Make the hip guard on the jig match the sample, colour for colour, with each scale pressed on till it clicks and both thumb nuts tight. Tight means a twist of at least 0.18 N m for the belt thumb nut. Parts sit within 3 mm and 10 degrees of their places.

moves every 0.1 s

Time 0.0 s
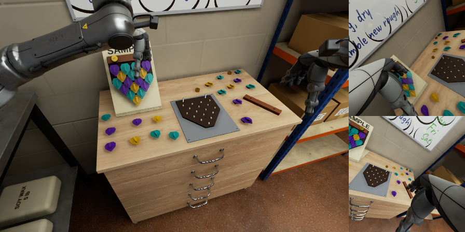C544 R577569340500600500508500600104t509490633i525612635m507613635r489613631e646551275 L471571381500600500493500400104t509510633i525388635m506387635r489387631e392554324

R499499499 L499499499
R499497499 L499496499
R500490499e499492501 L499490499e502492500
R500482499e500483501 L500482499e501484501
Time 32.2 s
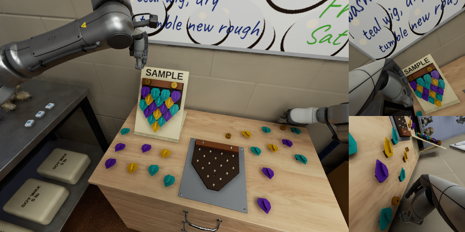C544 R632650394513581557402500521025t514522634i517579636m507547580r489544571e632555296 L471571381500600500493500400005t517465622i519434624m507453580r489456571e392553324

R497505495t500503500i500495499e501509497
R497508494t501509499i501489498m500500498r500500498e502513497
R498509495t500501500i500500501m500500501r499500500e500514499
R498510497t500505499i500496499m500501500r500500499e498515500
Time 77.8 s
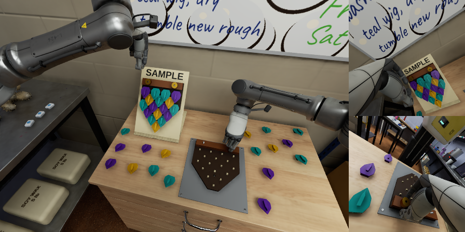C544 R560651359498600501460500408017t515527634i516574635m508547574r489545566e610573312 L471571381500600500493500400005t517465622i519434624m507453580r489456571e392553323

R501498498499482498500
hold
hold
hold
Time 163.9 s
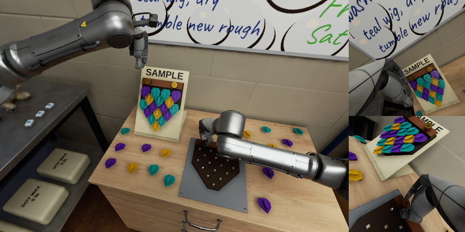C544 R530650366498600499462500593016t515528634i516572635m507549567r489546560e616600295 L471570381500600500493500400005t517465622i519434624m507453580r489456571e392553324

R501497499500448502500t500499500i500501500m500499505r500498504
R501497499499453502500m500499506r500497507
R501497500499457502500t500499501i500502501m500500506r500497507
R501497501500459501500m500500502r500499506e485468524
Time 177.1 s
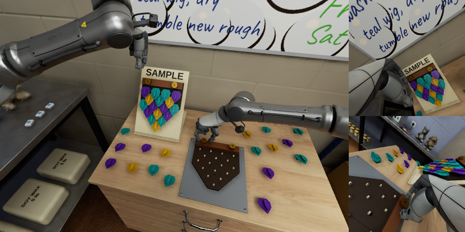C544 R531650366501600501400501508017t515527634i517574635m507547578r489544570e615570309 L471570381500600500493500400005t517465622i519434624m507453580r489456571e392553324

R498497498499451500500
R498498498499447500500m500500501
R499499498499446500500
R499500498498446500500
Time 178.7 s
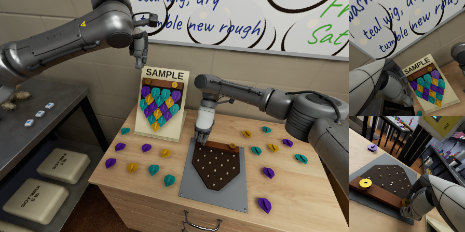C544 R531649366500600501464501407011t516532634i517572636m506547580r489543571e584574323 L471570381500600500493500400005t517465622i519434624m507453580r489456571e393553323

R500500499500525500500t500508497i501491497r500500497
R501499499500544500500t501509498i501491498m500500496r500500497e538502486
R502499498500552501500t501509498m500500497r500500497
R502499498501554501500t501510498i501491498m500500497r500500497e549497478
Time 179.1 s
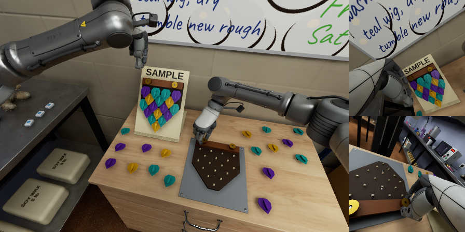C544 R530650366502600500420501440009t516533634i517570635m507547576r489544567e598575318 L471570381500600500493500400005t517465622i519434624m507453580r489456571e392553323

R501499499501554501500t501510498m500500497r500500497
R501500499501553501500t501510497m500500497r500501497
R501500499501548501500t501510497m500500497r500501497
R500500499501543501500t501510497m500500497r500501497e522504482
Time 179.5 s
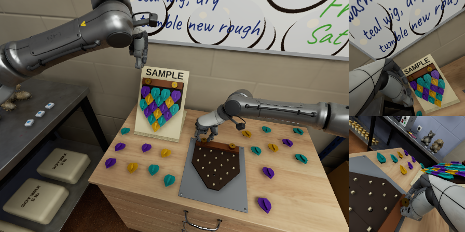C544 R531650366502600499401502514009t516533634i517570635m507547572r489545563e615570309 L471570381500600500493500400005t517465622i519434624m507453580r489456571e392553324

R499500499501541501500
R499500498501542501500t501510497m500501497r500501498
R499500498502544501500
R498500499502548500500t501511497r500501499
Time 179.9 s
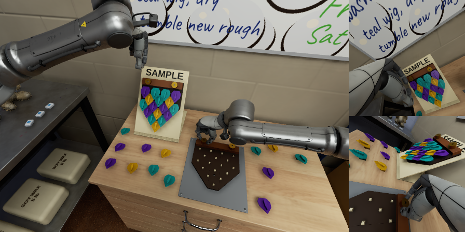C544 R530650366501600498429502571010t516532634i517569635m507548569r489546561e621583301 L471570381500600500493500400005t517465622i519434624m507453580r489456571e392553324

R499500500502552500500
R499499500502554500500
R499500500501555499500
R499500501501555498500e452532513
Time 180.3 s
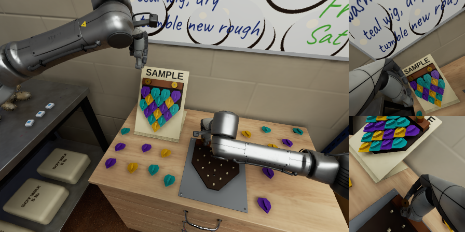C544 R531650366498600498502502600010t515531634i517568635m507548568r489546560e609603299 L471570381500600500493500400005t517465622i519434624m507453580r489456571e392553324

R499499501501551498500
R499499500501533498500
R499499500500513498500t502513497i500495499m500501499
Rt502514497
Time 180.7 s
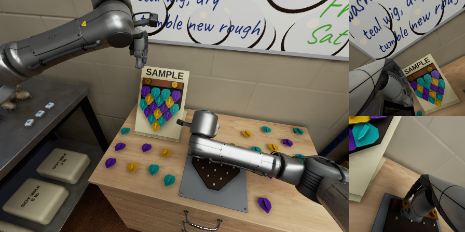C544 R531650366499600499550501586011t515530634i517567634m507548568r489546560e596610302 L471570381500600500493500400005t517465622i519434624m507453580r489456571e393553324

Rt502513497
R500499499500500500500t502513497
hold
Rt502514496
Rt502513497
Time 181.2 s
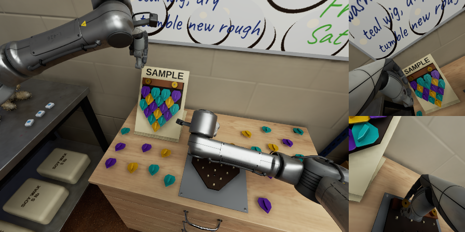C544 R531649366499600499550502586011t515532634i517568635m507549567r489546560e596610302 L471570381500600500493500400005t517465622i519434624m507453580r489456571e393553324

Rt502512497
R500499501501499500500t501505499i501497499
R500499502501497499500t500499500i500499500
R500499501501493499500i500501500
R500499501500490500500
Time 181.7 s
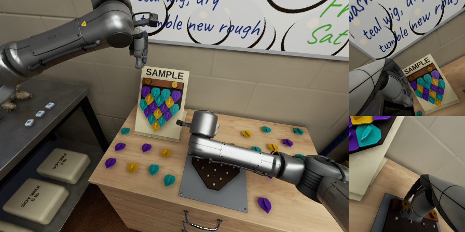C544 R531649366500600500546500589014t515529635i517568635m507549567r489546560e597610302 L471570381500600500493500400005t517465622i519434624m507453580r489456571e393553324

R500498500500477500500t500501500i500502500
R500498499500459500500t500500499i500503500e538477493
R502498499500449501500t500499499
R502497499500447501500e541465492
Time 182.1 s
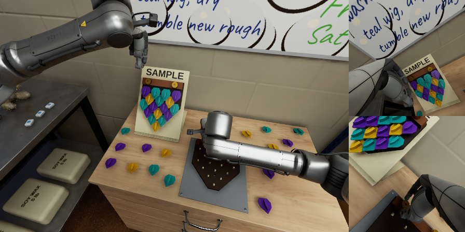C544 R530649366501600499493501600016t515527634i517571635m507549567r489546560e611601299 L471570381500600500493500400005t517465622i519434624m507453580r489456571e393553324

R501497498500447502500
R500498498499447502500m500500501r500500501
R501498499500450502500i500501500m500499506r500498505
R501498500500456502500i500502500r500497507
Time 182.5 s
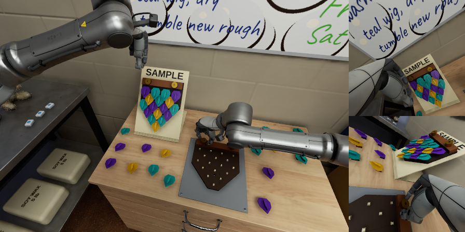C544 R530650366502600500424502566017t515527634i517572635m507548569r489546562e620583301 L471570381500600500493500400005t517465622i519434624m507453580r489456571e392553324

R501498500499459501500r500498507
R502497500499461501500m500498505r500499506
R500497500500461501500m500498505e480492518
R499497499499458501500r500500502
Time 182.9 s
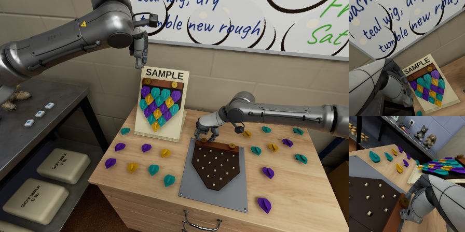C544 R531649366502600501401501511017t515527634i517574635m507546576r489543570e616570309 L471570381500600500493500400005t517465622i519434624m507453580r489456571e393553324

R499498498499452501500m500500502
R498498498499448500500m500501502
R498499498499446500500
R499499498499446499500m500501502e442502527
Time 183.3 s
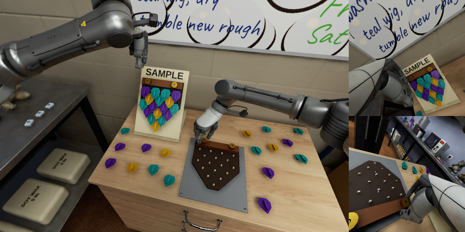C544 R531649366500600502420501439017t515527634i517575635m507546579r489543571e599575317 L471570381500600500493500400005t517465622i519434624m507453580r489456571e392553323

R499500498499447499500
R499499498499457499500
R500499498499478498500
hold
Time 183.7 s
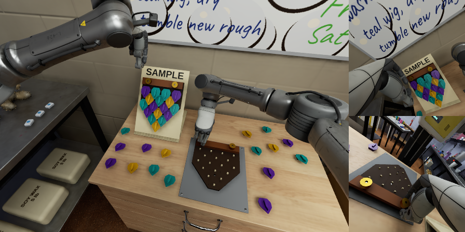C544 R531649366500600501467500405017t515527634i517574635m507547580r489543571e583574323 L471570381500600500493500400005t517465622i519434624m507453580r489456571e393553323

R501499498500499499500
R500499498500499500500
hold
R500499499r500500501
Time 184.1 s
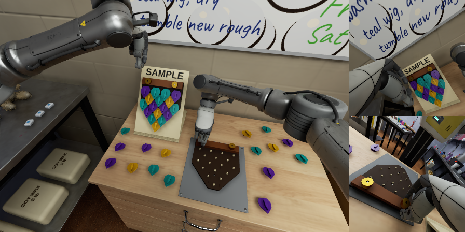C544 R530649366500600500469500405017t515527634i517574635m507547580r489543571e582574323 L471570381500600500493500400005t517465622i519434624m507453580r489456571e393553323

Rt500501500i499499500
R501499499500502500500t500503500i499497500
hold
R501499498500502500500t500503500i500496500
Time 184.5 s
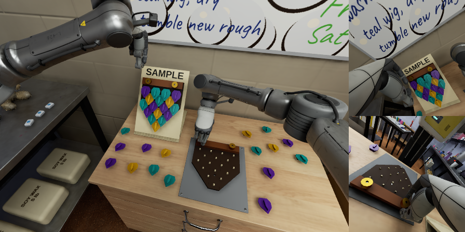C544 R531649366500600500467500406015t515529634i516573635m507547580r489543572e582574323 L471570381500600500493500400005t517465622i519434624m507453580r489456571e393553323

R500499498500503500500t500503501i500501500
R501499499500504500500
R501499499500514500500t500503500
R500499499501533500500t500502499i501495499r500500499e528500491
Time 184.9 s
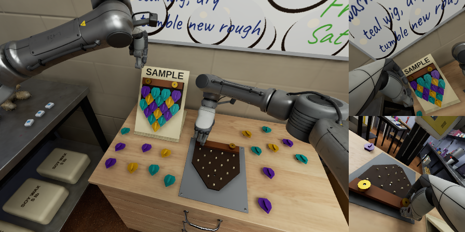C544 R531649366501600500456500410012t515532634i516574635m507547580r489543572e586575322 L471570381500600500493500400005t517465622i519434624m507453580r489456571e393553323

R501500498501548500500t500506498i501490498m500500498r500500497
R502499498500554501500t500501500i500498500m500500501r500501500e550499478
R502499499500554501500t500503500i500499500m500500501
R502500499501554501500t501508498i501496499m500500499r500500499
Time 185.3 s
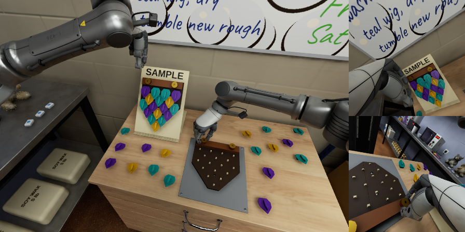C544 R530650366502600500406502465010t516533634i516572635m507547580r489544571e605573315 L471570381500600500493500400005t517465622i519434624m507453580r489456571e392553323

R501500499501552501500t501511497i501491498m500500496r500500497
R501500499501546501500t501510497
R500500498501541501500t501510497i501491498m500500497r500500497e520506483
R499500497502540501500t501510497m500500497r500500497
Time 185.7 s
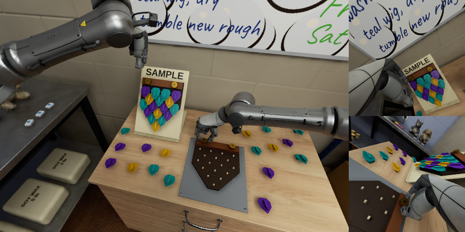C544 R531649367502600498406503535008t516534634i517570635m507547576r489544568e618571307 L471570381500600500493500400005t517465622i519434624m507453580r489456571e392553324

R498500497502542501500t501511497m500500497r500500497
R498500498501544501500t501511497m500500497r500500497
R498500499501548500500t501511497m500500497r500501497
R498500500502553499500
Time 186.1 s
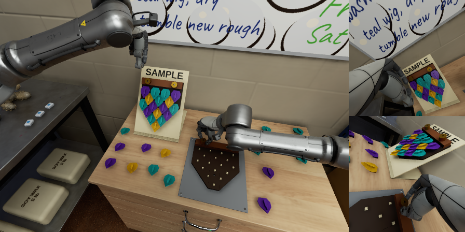C544 R530649366500600498449502586008t516533634i517569635m507547572r489544564e619589299 L471570381500600500493500400005t517465622i519434624m507453580r489456571e392553324

R498500500502555499500t501511497m500500497r500501497
R498500501501554499500t501512497i500495499m500501497r500501498
R498500501501554499500t502513497e451530513
R498499501501548498500t502514497i500497499m500501498r500501499
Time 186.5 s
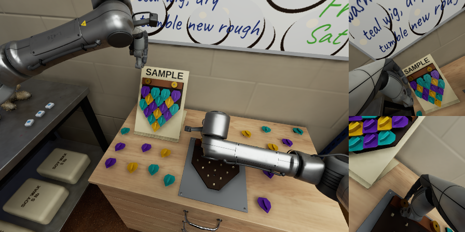C544 R531650366498600498528502596010t515531634i517567634m507548569r489546561e603606301 L471570381500600500493500400005t517465622i519434624m507453580r489456571e392553324

R498499501501527498500m500501499
hold
hold
R501499499500500500500
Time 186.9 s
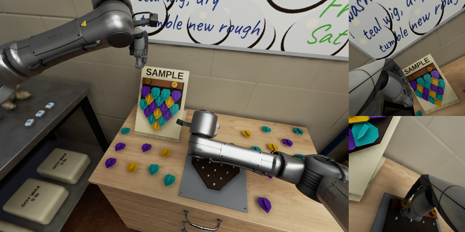C544 R531650366499600499550501587011t515531635i517567634m507549568r489546560e596609302 L471570381500600500493500400005t517465622i519434624m507453580r489456571e393553324

hold
R500500501t502514496
Ri501495499
hold
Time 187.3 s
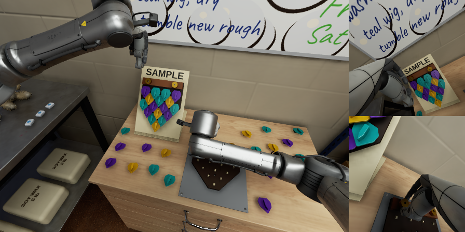C544 R531650366499600499550502587010t515532635i517568634m507549568r489546560e597610302 L471570381500600500493500400005t517465622i519434624m507453580r489456571e393553324

R500500502501499500500t501507498i500498499
R499500503501498499500t500499500i499500500
R499499503501495499500i500501500
R499499502500491500500
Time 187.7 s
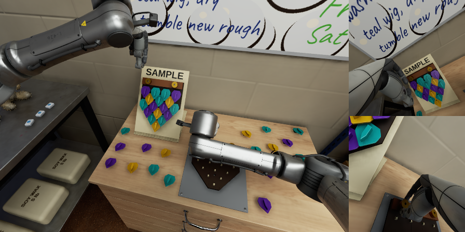C544 R531650366500600499548501588013t515529635i516568634m507549568r489546560e597609302 L471570381500600500493500400005t517465622i519434624m507453580r489456571e393553324

R500498500500480500500t500501500i500502500
R501498499500463500500i500502500e535479494
R501498499500451500500t500500499i500503500
R502497499500447501500i500501500e542466491
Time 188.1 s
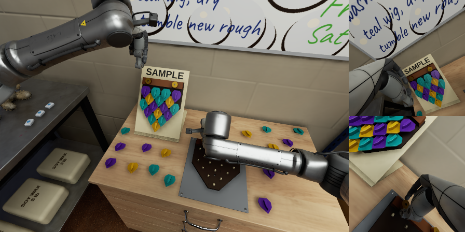C544 R530649366501600499498501600016t515527635i517571634m507549568r489546560e610601300 L471570381500600500493500400005t517465622i519434624m507453580r489456571e393553324

R502497499500446502500i500499500
R501498499500446502500
R500498499500449502500t500499500i500499500m500499502r500499502e514450512
R501497499499455502500i500502500m500499506r500498505
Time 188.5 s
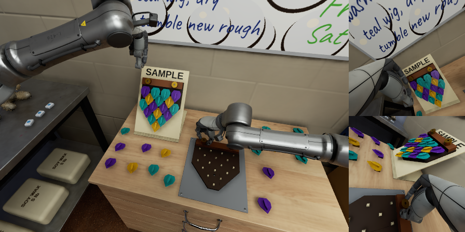C544 R530649366502600500427502568015t515528634i517570634m507548568r489546561e620582301 L471570381500600500493500400005t517465622i519434624m507453580r489456571e392553324

R502497500499459502500i500503501m500498508r500498507
R502497500500461501500m500498504r500499506
R500497500500461501500m500499503e481491517
R499498499499459501500m500500502r500500502
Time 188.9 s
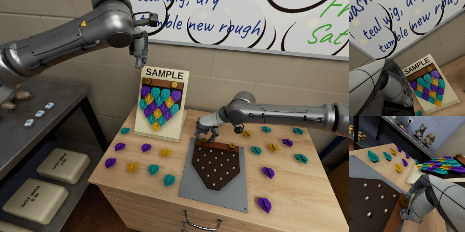C544 R531649366502600501401501514017t515527634i517573635m507546575r489544568e616568309 L471570381500600500493500400005t517465622i519434624m507453580r489456571e393553324

R499498498499453501500
R499498498499448500500m499501502
R498499498499447500500
R499499498499447500500
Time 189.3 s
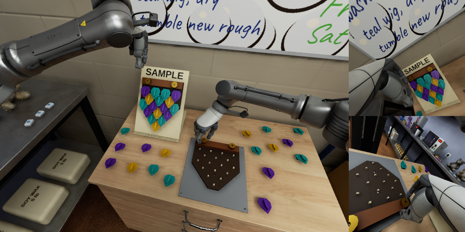C544 R531649366500600501418501443018t515527634i517574636m507547577r489544569e600574317 L471570381500600500493500400005t517465622i519434624m507453580r489456571e392553323

R500500498499447499500m500500501e441500524
R500500499499453498500
R499499499499473498500
hold
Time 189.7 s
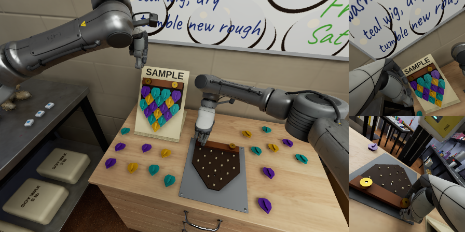C544 R531650366500600500467500406017t515527634i517574636m507546578r489544569e583574323 L471570381500600500493500400005t517465622i519434624m507453580r489456571e393553323

Rm500500501r500500501
Ri499500500m500501502r500500502
Rt500501500
hold
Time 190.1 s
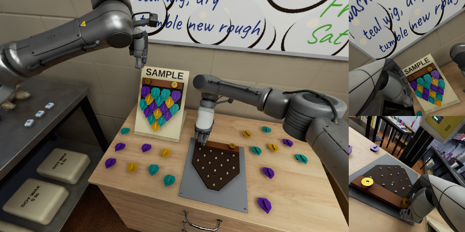C544 R531650366501600500468500405018t515527634i516574636m507547579r489544571e582574324 L471570381500600500493500400005t517465622i519434624m507453580r489456571e392553323

Rm500500501
hold
hold
R501499498501501501500t500502500i500497500
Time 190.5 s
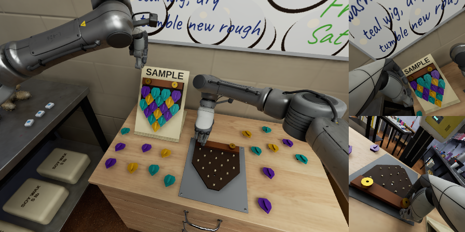C544 R530650366500600500468500405017t515528634i516574636m507547580r489544571e582574324 L471570381500600500493500400005t517465622i519434624m507453580r489456571e393553323

Rt501504500i501494500
R501498498500502501500t501504500
R500498499500503501500t501504500i500499499
R501499499500503500500t499500500i500496499
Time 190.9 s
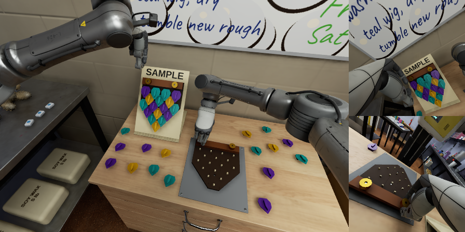C544 R530649366499600500465500406011t516532634i517572636m507547580r489544571e584574323 L471570381500600500493500400005t517465622i519434624m507453580r489456571e393553323

R501499499500507500500t500504499i501492498m500500499r500500499
R500499499501525500500t500508498i501487497m500500496r500500497
R501499499501544500500t501509497i502487496e539500487
R502499499500553501500t500508498m500500497r500500497
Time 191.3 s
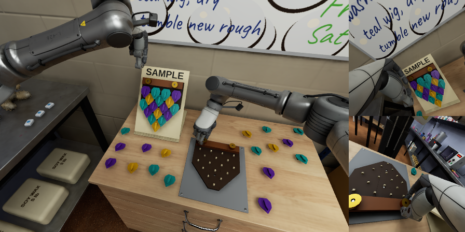C544 R530649366501600501426502432009t516533634i517569635m507547577r489544568e594574320 L471570381500600500493500400005t517465622i519434624m507453580r489456571e393552324

R501499499500554501500t500508498m500500497r500500497
R501499500501554501500t500509497i501489497m500500497r500500497e544493477
R501500500501554501500t501509497m500500497r500500497
R501500500501548501500t501510498m500500497r500501497
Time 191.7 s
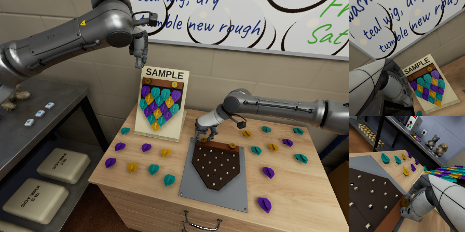C544 R530649366502600500400502506010t516532633i517569635m507547573r489544564e613570311 L471570381500600500493500400005t517465622i519434624m507453580r489456571e392553324

R501500499501542501500t501510498m500500497r500501497e521504483
R500500499501541501500
R500500499501543501500t501510497m500500497r500501498
R500500499502545500500
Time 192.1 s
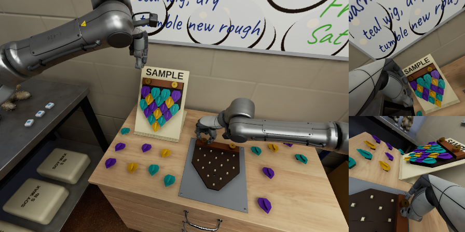C544 R530650366502600498424502564010t515532634i517568635m507547570r489545561e620577303 L471570381500600500493500400005t517465622i519434624m507453580r489456571e392553324

R499500499502548500500
R499500500502552500500t501511497i501491498m500501499r500501499
R500500500502554499500
R500500500501554499500t501511497m500501499
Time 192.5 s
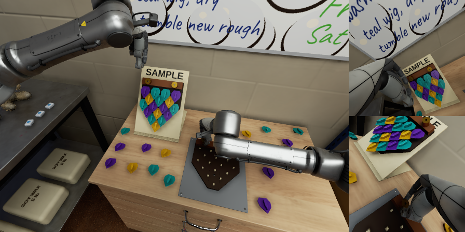C544 R531650366500600499491501600011t515531634i517568635m507548568r489547560e614598299 L471570381500600500493500400005t517465622i519434624m507453580r489456571e392553324

R499500500501555499500e453532512
R499499500501552498500
R499499499500534498500
R499499499500513498500
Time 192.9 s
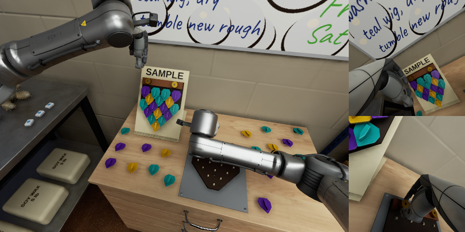C544 R531650366499600499550501587011t515530634i517567635m507548567r489547560e597609302 L471570381500600500493500400005t517465622i519434624m507453580r489456571e393553324

hold
hold
R500499500500498500500t501506499i501496499
R499499500500496500500t500501500i500499500
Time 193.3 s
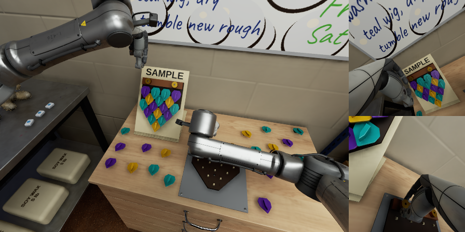C544 R531650366500600499549501587012t515530634i517567635m507548567r489547560e596609302 L471570381500600500493500400005t517465622i519434624m507453580r489456571e393553324

R500499500500492500500t500499500i500501500
R500498500501487500500
R500498499501472500500t500499500i500501500e528483496
R500498499500455500500i500502500
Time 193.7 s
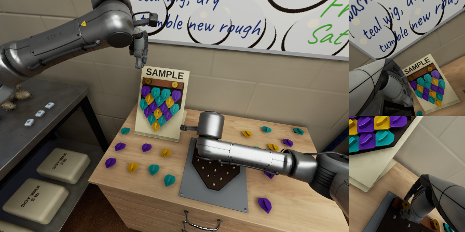C544 R530649366502600499517500599015t515527634i517568635m507548567r489547560e603605301 L471570381500600500493500400005t517465622i519434624m507453580r489456571e393553324

R501498498499448501500t500498500i500503500
R502498498499447501500t500499499e538464493
R501498498500447502500
R500498498500448502500t500501500i499502500m500499505r500498505
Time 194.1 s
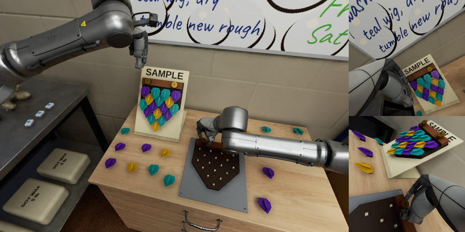C544 R530649366503600500441502581017t515526633i517571635m507548568r489547560e618590300 L471570381500600500493500400005t517465622i519434624m507453580r489456571e392553324

R501498499499453502500i499503500m500499506
R501498500499458502500m500500506r500499506e498443522
R501498500499461502500m500501504r500499505
R502498501500463501500m500501503
